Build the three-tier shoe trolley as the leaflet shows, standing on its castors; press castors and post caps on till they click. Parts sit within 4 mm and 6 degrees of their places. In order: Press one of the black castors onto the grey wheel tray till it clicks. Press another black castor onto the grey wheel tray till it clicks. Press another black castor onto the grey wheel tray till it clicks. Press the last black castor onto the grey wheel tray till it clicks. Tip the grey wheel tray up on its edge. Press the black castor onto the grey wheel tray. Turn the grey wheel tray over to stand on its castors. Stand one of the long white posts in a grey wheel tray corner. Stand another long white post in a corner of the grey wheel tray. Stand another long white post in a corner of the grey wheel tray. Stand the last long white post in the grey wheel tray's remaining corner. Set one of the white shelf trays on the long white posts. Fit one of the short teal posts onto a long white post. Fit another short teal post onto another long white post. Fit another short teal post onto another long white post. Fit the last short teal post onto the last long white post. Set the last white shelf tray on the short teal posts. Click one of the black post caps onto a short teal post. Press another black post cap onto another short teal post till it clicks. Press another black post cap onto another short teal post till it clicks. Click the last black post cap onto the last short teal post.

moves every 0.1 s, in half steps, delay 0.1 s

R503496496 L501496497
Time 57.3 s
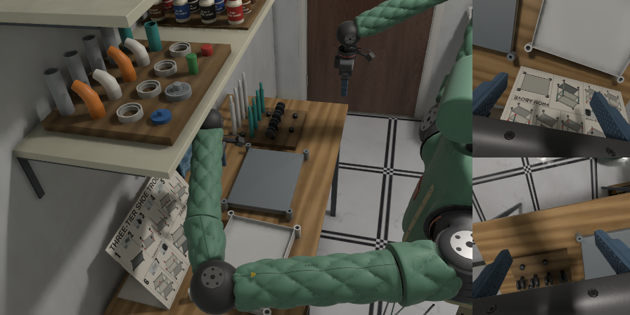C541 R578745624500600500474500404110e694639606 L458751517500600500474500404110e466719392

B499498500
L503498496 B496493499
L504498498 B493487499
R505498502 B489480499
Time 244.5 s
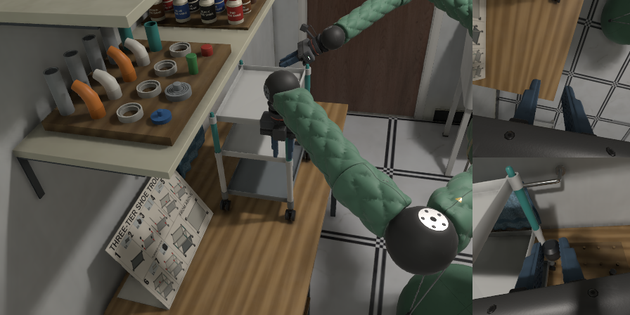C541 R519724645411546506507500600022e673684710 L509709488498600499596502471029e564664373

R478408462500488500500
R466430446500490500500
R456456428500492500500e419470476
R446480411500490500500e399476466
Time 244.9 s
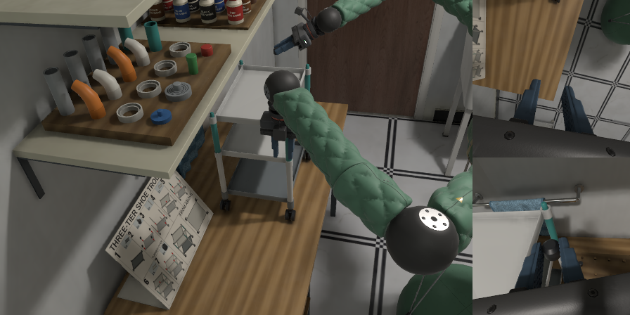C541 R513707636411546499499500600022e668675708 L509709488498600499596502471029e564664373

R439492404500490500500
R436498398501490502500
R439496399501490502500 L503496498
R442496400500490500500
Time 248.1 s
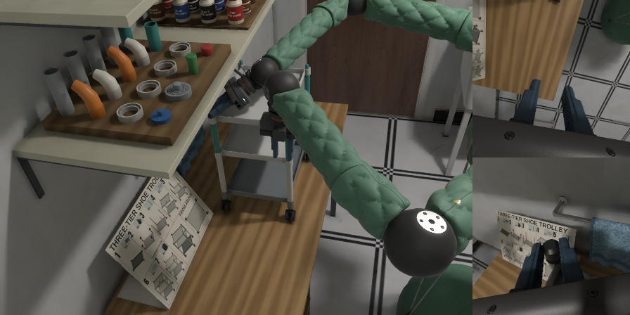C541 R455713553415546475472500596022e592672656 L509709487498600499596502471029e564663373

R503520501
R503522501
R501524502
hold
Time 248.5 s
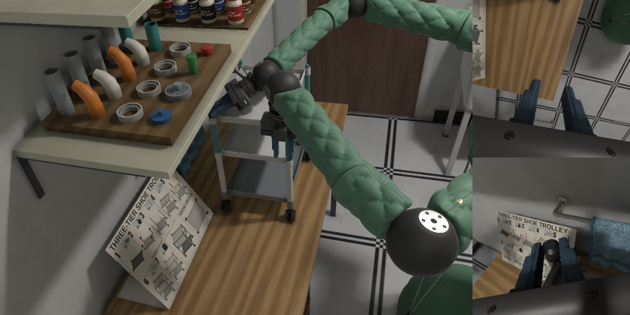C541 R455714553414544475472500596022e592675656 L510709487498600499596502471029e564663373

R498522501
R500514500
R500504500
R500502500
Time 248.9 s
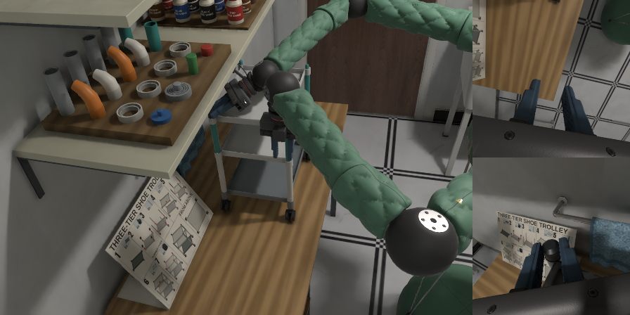C541 R455714553414544475472500596022e591675656 L509709487498600499596502471029e563664374

hold
hold
hold
hold
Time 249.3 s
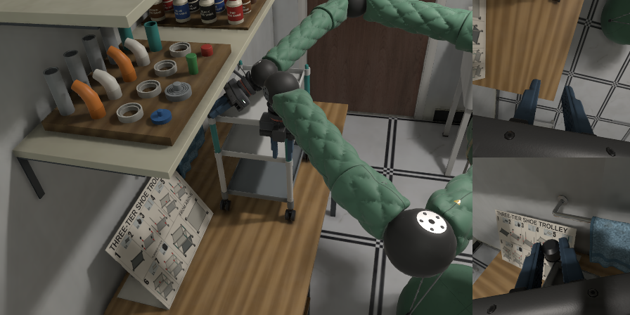C541 R454714553414545475472500596022e591674656 L509709487498600499596501471029e564664373

hold
R503496501500500500500
hold
hold
hold
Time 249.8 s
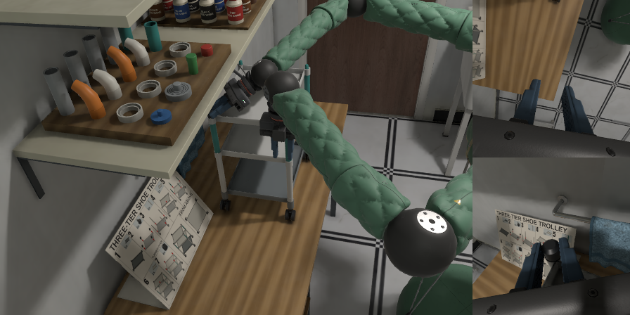C541 R454714553415546475472500596022e591673656 L509709487498600499596501471029e564664373

R505496501
R505496501498500501518
hold
hold
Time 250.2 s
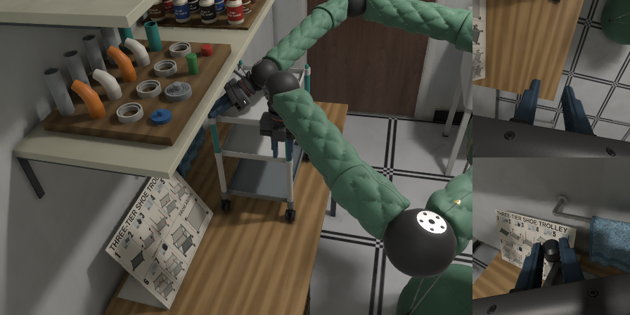C541 R455714553414545475472500596022e592673656 L509709487498600499596502471029e564663373

hold
hold
hold
R506496503
R512494505
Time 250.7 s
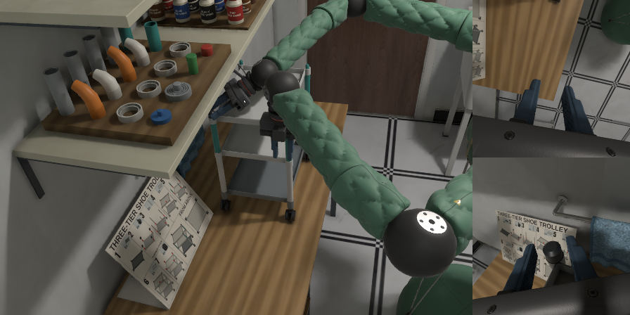C541 R455714553414545475472500596040e592674656 L509709487498600499596502471029e564663373

R522488510502500499500
R536478518
R549470532
R555470554500504500500
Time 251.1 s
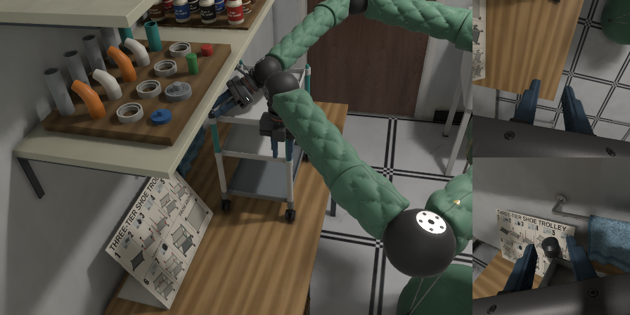C541 R458712555415546475472500596040e594672659 L509709487498600499596501471029e564663373

R552476576499508498500
R545488597499510498500
R539496607501512497500
R537498615500514496500
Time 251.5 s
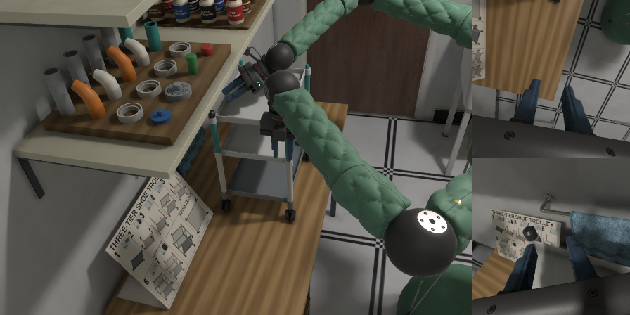C541 R469707569414546479476500597040e605669671 L509709487498600499596502471029e564663373

R537496615498514497500
R539496614499514498500
R539498611501512497500
R539498614501512497500
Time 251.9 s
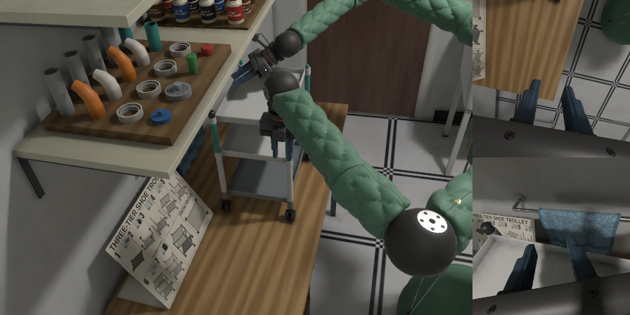C541 R476708593413548487486501599040e619669683 L509709487498600499596502471029e564664373

R539498614501512497500
R538498612499514498500
R538498617499514498500e559498533
R539498614501514497500e557498530
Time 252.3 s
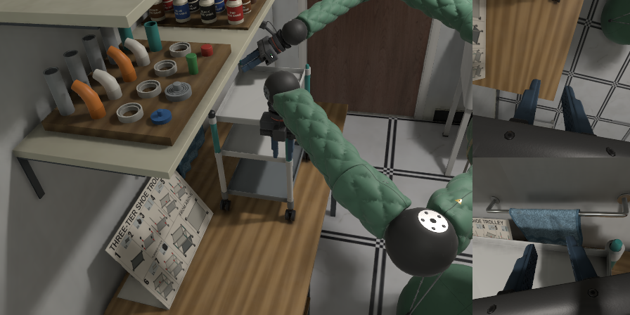C541 R483708616413549495495501600040e634670693 L509709487498600499596502471029e564664373

R538498610501512497500
R537508608500514496500
R533520601498514497500
R529542585499514498500
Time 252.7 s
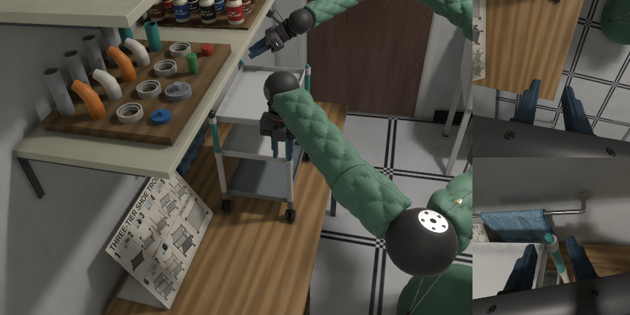C541 R491708639414551503505501600040e648670701 L509709487498600499596502471029e564664373

R524566569501512497500
R521588555501512497500
R518600547501514497500e494544501
R517604545501514497500e494548501
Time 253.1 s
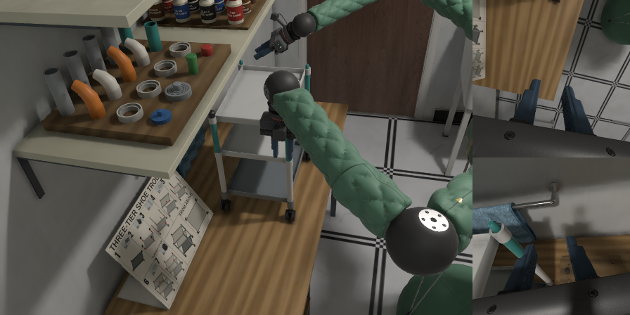C541 R496721655416553511514501599040e656677704 L509709487498600499596502471029e564664373

R517604545499514498500e490550499
R519604544499514498500e490550499
R518604543501514497500e488550495 Le492502510
R516602544501512497500e488550495
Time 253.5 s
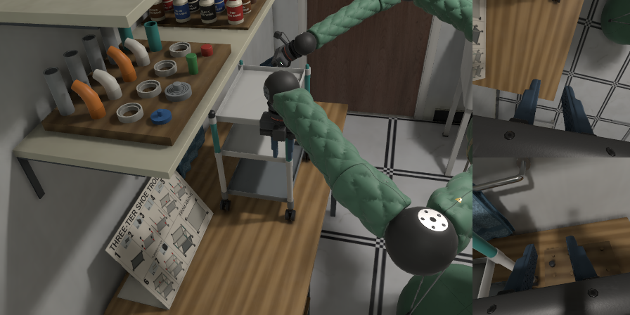C541 R499744665418554519524501597040e657687705 L509709487498600499596502471029e564664373

R516606544501512497500e484552493
R517606545499514498500e483554491
R518604543499514498500e483548491
R519606544501514497500
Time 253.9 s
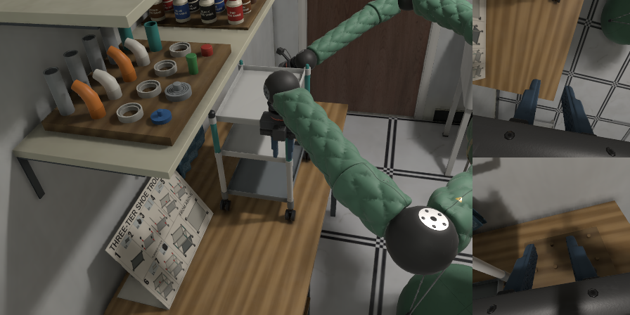C541 R502766674421556526532501595040e657696705 L509709488498600499596502471029e564663373

R519604544501514497500
R518602543501514497500
R518600543499512498500
R516592539499512498500
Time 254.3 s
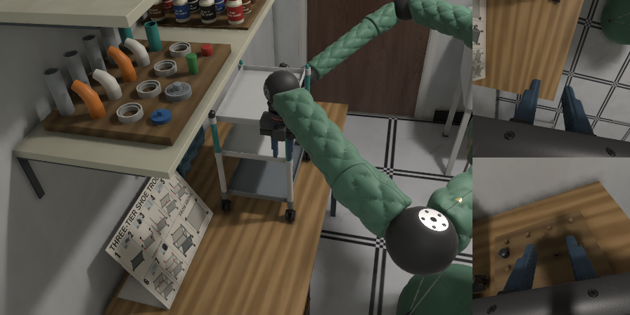C541 R505789683425557534542500591040e656706704 L509709487498600499596502471029e564664373

R514574531502510499500
R509548520502506499500
R508528514500504500500
R506510506
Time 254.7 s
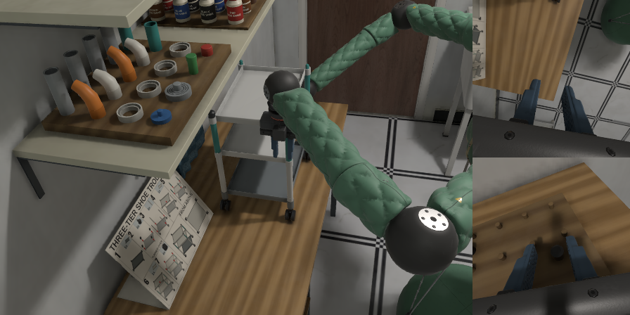C541 R507805690429558539547500588040e655714702 L509709488498600499596502471029e564664373

hold
hold
hold
R499502498
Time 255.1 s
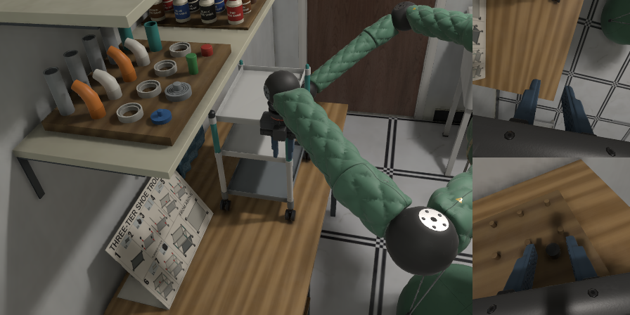C541 R508807691429558539548500588040e655715702 L509709487498600499596502471029e564664373

R497510499
R494526501
R489536504500502500500e463520480
R485538506
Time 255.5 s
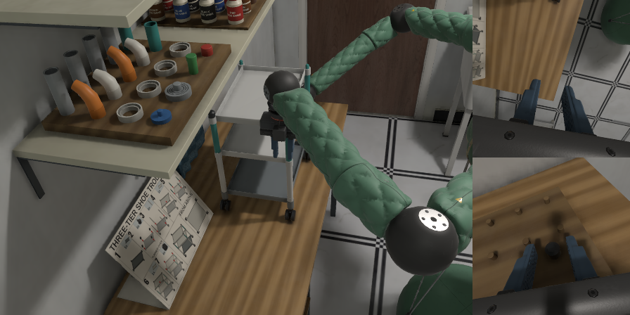C541 R506811691429558539548500587040e654717701 L509709487498600499596502471029e564664373

R485530506
R491522505
R495508503
hold
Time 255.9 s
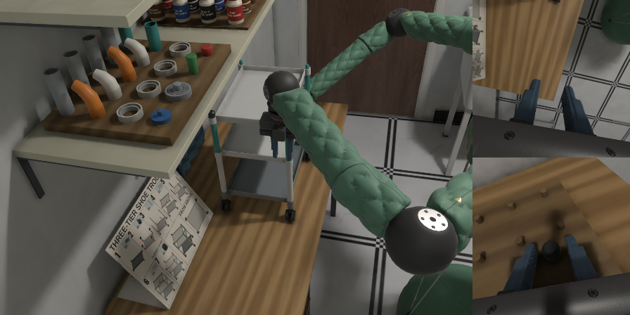C541 R503817693429558540549500587040e649720698 L509709488498600499596501471029e564664373

hold
R502498499500500500460
R502498499
hold
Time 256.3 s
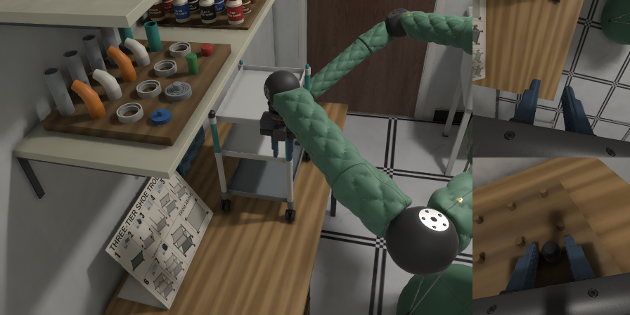C541 R503818693429558540549500587025e649721698 L509709487498600499596502471029e564663373

hold
hold
R503488501
R502478499
R502462499
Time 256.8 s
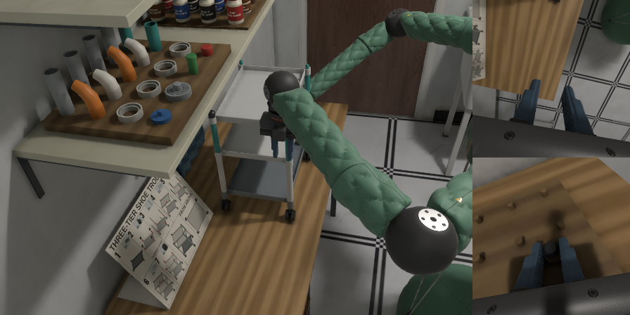C541 R503817693429558540549500587022e649720698 L509709487498600499596501471029e564664373

R502446496500498500500
R502426492500496500500
R503414482500494500500
R503402470500492500500
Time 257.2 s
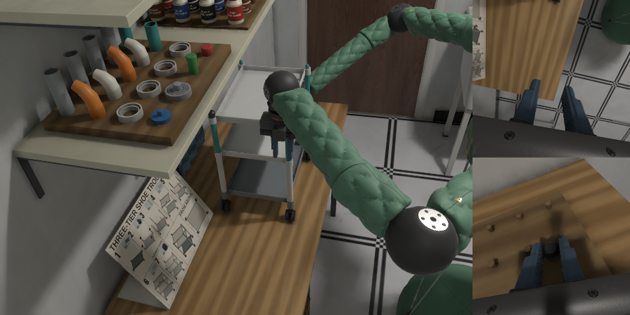C541 R503807692429558539548500588022e651715700 L509709488498600499596502471029e564663373

R504398459500488500500
R504394451500486500500e502450508
R505394449500484500500e502444508
R504388447500484500500e501446506
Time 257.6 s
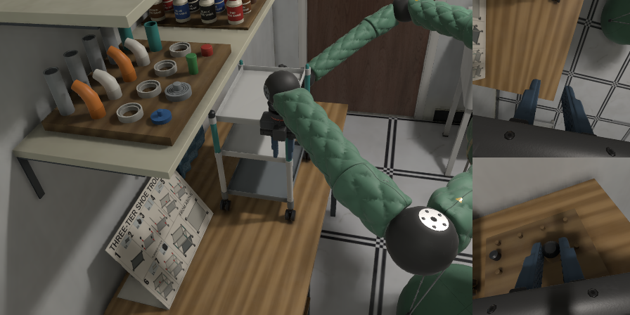C541 R504787684426558534541500591022e656705704 L509709487498600499596502471029e564663373

R506390448500484500500
R505390449500484500500
R506392448500484500500
R505392449499484498500
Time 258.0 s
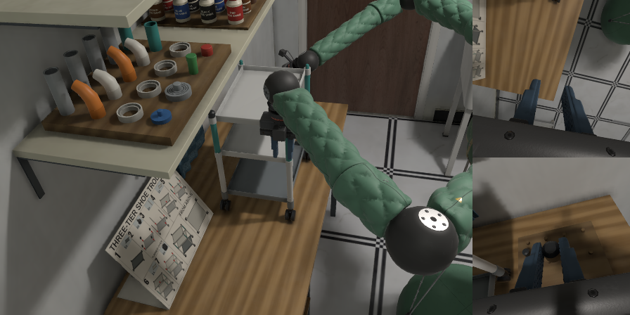C541 R505764673422558525530500595022e660694706 L509709487498600499596502471029e564663373

R505392449499484498500
R505388446500484500500
R505392446500484500500e494452497
R505388446500484500500e493446495
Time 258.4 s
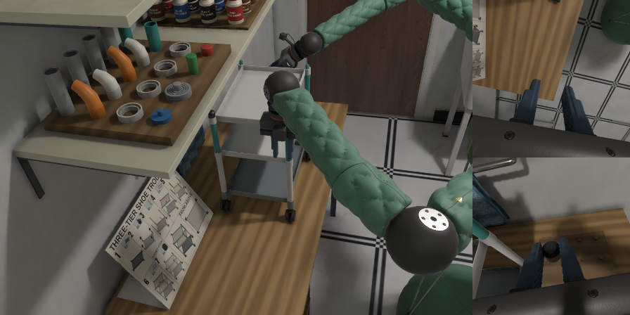C541 R506742663421559516519499598022e662684707 L509709487498600499596501471029e564663373

R505390446500484500500e489448493
R507392445500484500500e485454490
R507394440500484500500
R509412432500484500500
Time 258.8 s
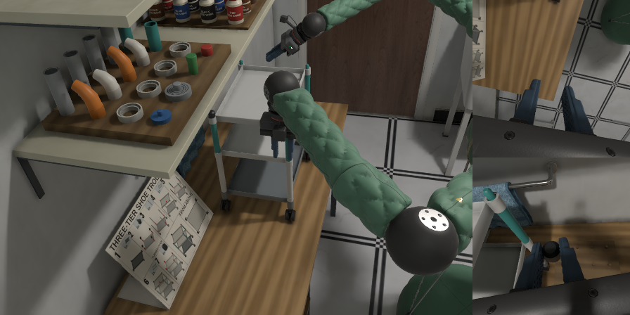C541 R506720652419558507508499600022e663673706 L509709487498600499596502471029e564664373

R511434420498484501500
R511458403498482501500
R513480391500484500500e449484481
R514492381500484500500e443484478
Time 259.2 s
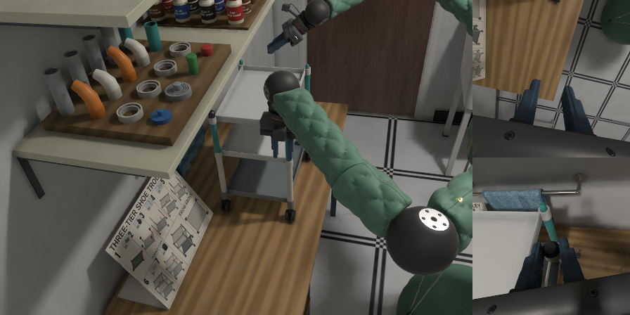C541 R508706635419558497496500600022e660667705 L509709487498600499596502471029e564663373

R515496378500484500500
R516498380500484500500
R516496377500484500500
R517498382500484500500
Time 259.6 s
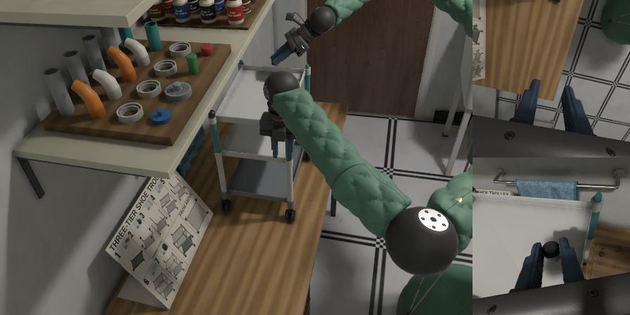C541 R510705611420558488485499599022e650664700 L509709487498600499596501471029e564663373

R517498382500482500500e430490464
R516498380497482499500e427488459
R517498382497484499500
R517498379500484500500
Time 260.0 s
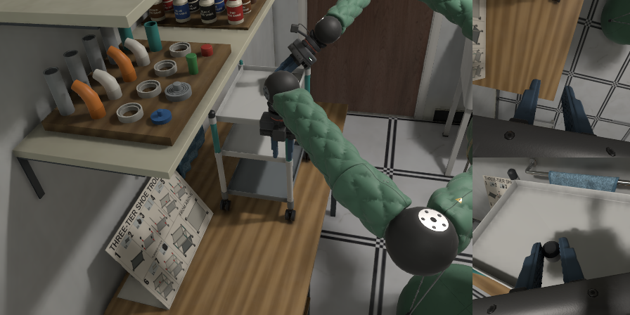C541 R513705586422558479474500596022e637662694 L509709487498600499596502471029e564663373

R518498383500484500500
R518498381500484500500
R516496384498484501500
R517496390498484501500
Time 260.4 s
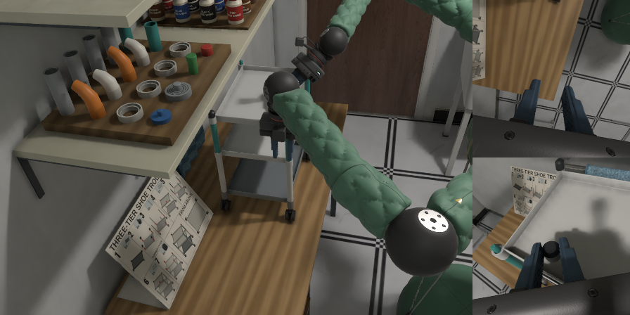C541 R516706560425559470463500593022e623660684 L509709487498600499596501471029e564663373

R515498403500486500500
R514496425500490500500
R510496450500494500500
R507496477498496501500
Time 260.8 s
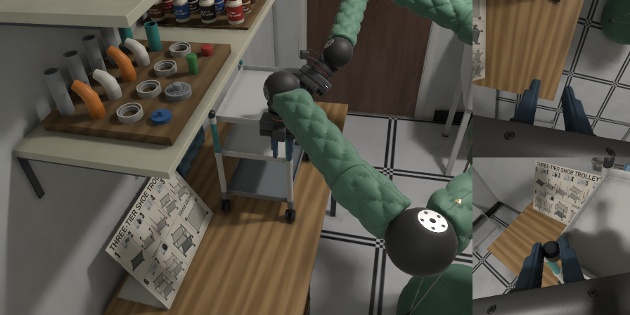C541 R518706540428559463454500589022e611659674 L509709487498600499596501471029e564663373

hold
hold
hold
hold
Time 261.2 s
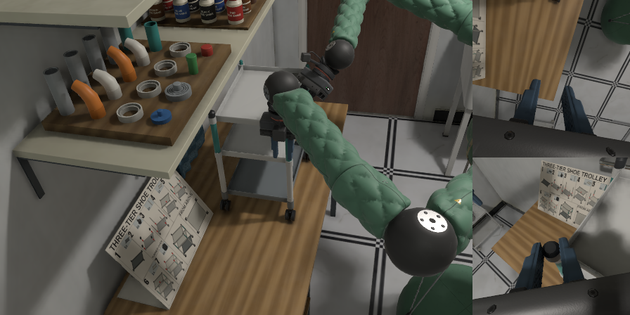C541 R519705537428558461453500588022e609659673 L509709487498600499596502471029e564663373

hold
R505498501
hold
hold
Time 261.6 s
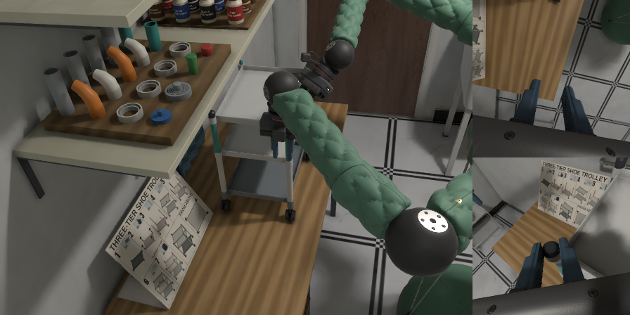C541 R519706536429558461453500588022e609659672 L509709487498600499596502471029e564663373

hold
hold
R499500498
R494504497
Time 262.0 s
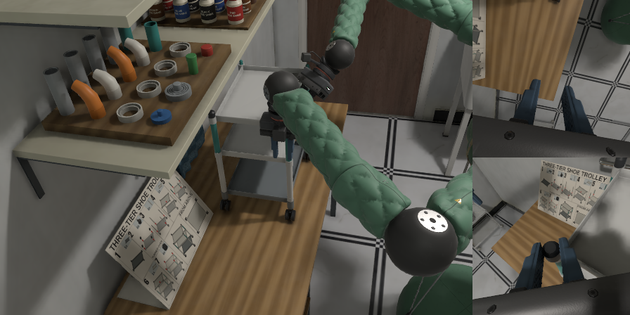C541 R519706537428558461453500588022e609659673 L509709487498600499596502471029e564663373

R487510494
R483512491
R487514494501500502500e481510483
R494516497
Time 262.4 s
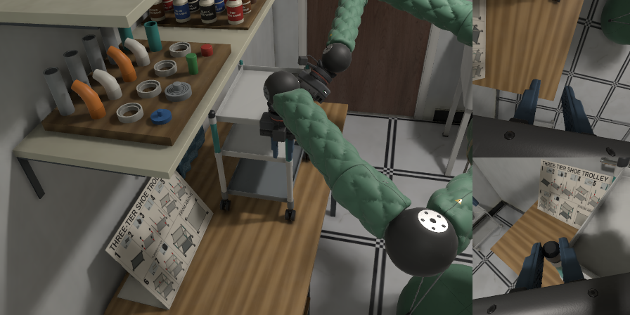C541 R516708535429559461453500588022e607661671 L509709487498600499596502471029e564663373

R500516500
R503518501
R504518502
R504518502
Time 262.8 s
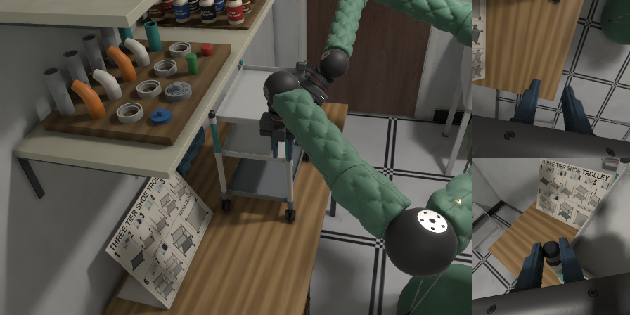C541 R515712535428558462453500588022e605662670 L509709487498600499596502471029e564663373

R504518502
R503518501
R503522501
R501522502
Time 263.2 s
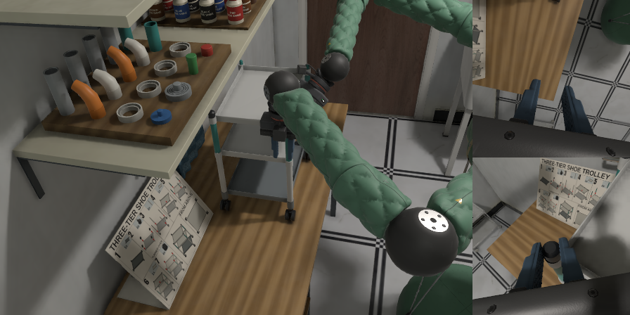C541 R515714535428557461453500588022e605665670 L509709487498600499596502471029e564663373

hold
hold
R500512500
R501504502
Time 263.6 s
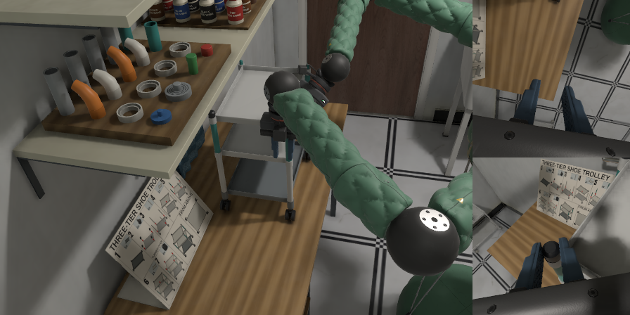C541 R515714535427556461453500588022e605666671 L509709487498600499596502471029e564663374

R501502502
hold
hold
hold
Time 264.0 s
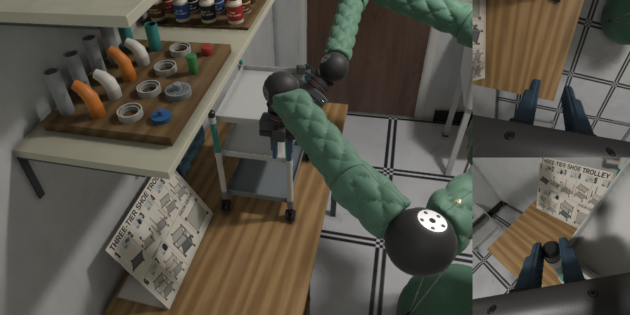C541 R515714535428558461453500588022e605665670 L509710487498600499596501471029e564663373

hold
R504496502500500500500
hold
hold
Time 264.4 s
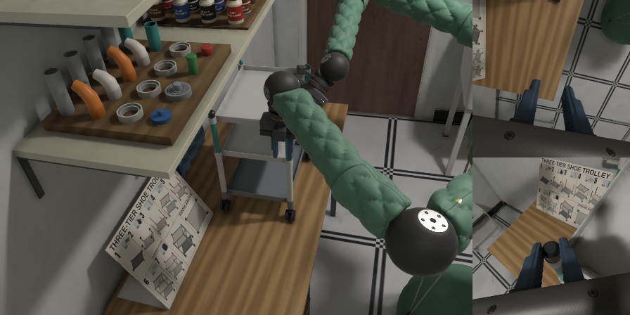C541 R515714535428558461453500588022e605665670 L509709487498600499596502471029e564663373

hold
R504496500500500500518
hold
hold
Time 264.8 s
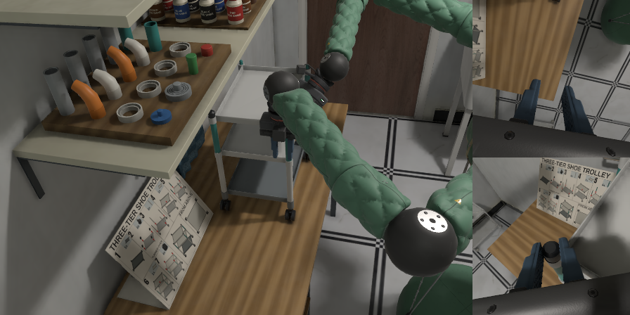C541 R515714535428558461453500588028e605665670 L509709487498600499596502471029e564663373

R504498502
hold
R507494505
R514488508502500499500
R520476514502502499500
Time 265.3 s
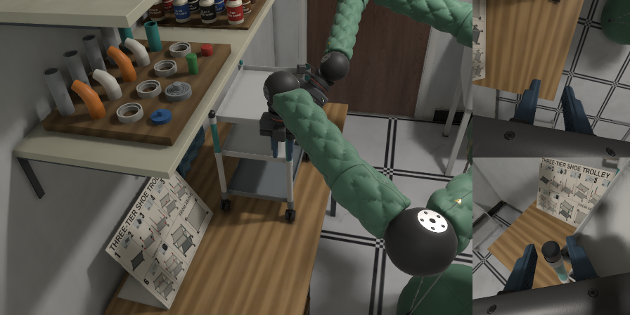C541 R515714535428558461453500588040e606664671 L509709487498600499596502471029e564663373

R523466519
R512464532500506500500
R498468545501510502500
R487480565499516503500
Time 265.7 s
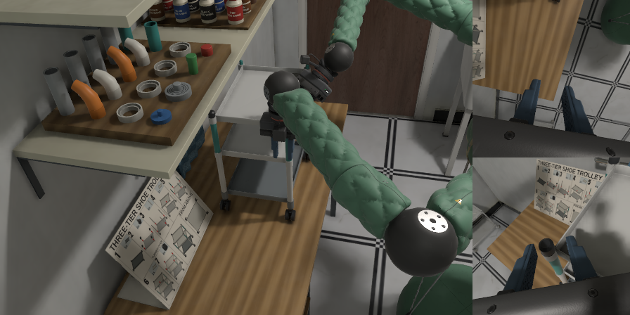C541 R518708540427558464455500590040e610660673 L509709487498600499596502471029e564663373

R485490585499518503500
R494496605501520502500
R507496616501520502500
R514496624501522502500
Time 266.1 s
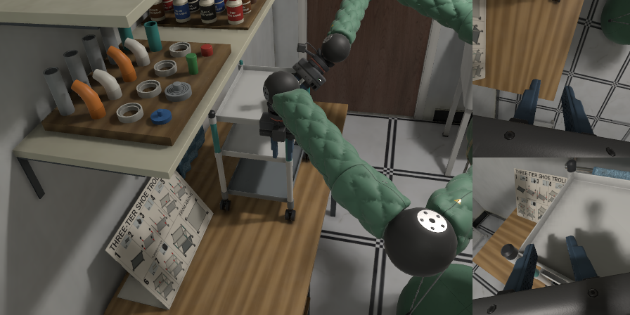C541 R515706558422557474467499595040e618660681 L509709487498600499596501471029e564663373

R516496623500522504500
R516496623502522503500
R513498622501520502500e573512546
R512496620501520502500
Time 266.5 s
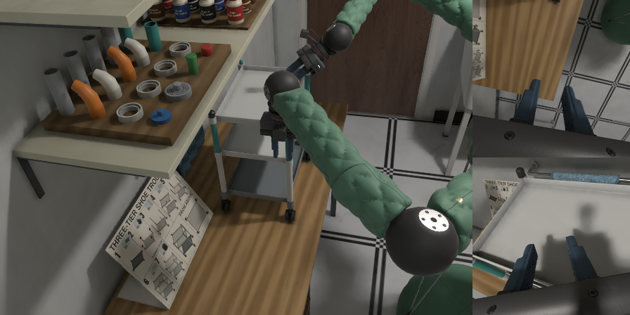C541 R518706584418556486482498598040e634664693 L509709487498600499596502471029e564663373

R513496622501520502500
R514498624501522502500
R516496623500522504500
R515496625500522504500e567520528
